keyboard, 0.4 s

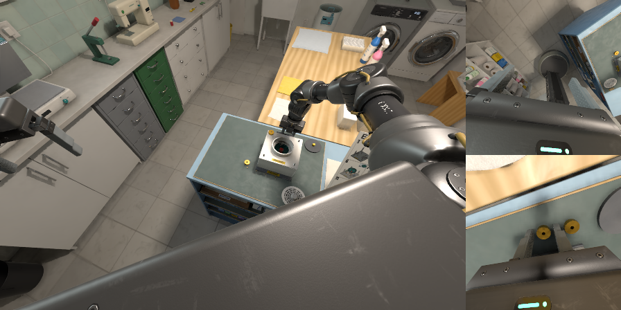R 293 717 569, 0 100 0, 90 0 -43, 40. L -386 290 175, 0 100 0, 94 0 34, 110. Base. Head -20 58. Camera 743, 0 85 53, 100 0 0

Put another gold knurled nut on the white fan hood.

R> k1 x40
